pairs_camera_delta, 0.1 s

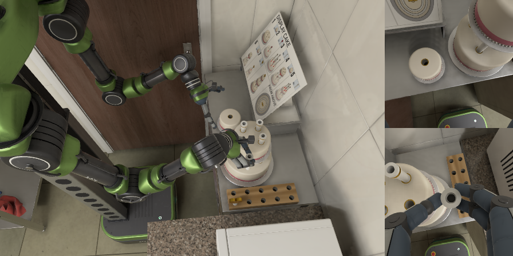R 190 97 915, 63 42 65, -5 86 -51, 13, tips 0 -14 144, 12 16 146, -12 15 146. L 109 -83 1127, 69 47 55, -19 85 -49, 126, tips 0 93 133, 12 -92 135, -12 -92 134. Base. Camera 1164, -8 -51 -86

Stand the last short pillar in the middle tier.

R: position x=-7 y=-65 z=-7 rotation rx=-0.5 ry=-3.1 rz=-5.1 grip=-13 thumb thumb_x=+0 thumb_y=+17 thumb_z=-8 index index_x=+0 index_y=-17 index_z=-7 middle middle_x=+0 middle_y=-15 middle_z=-6 | L: position x=+0 y=+0 z=+0 thumb thumb_x=+0 thumb_y=+0 thumb_z=+0 index index_x=+0 index_y=-1 index_z=-1 middle middle_x=+0 middle_y=+0 middle_z=+0 | base forward=+0 left=+0 turn_left=+0.0
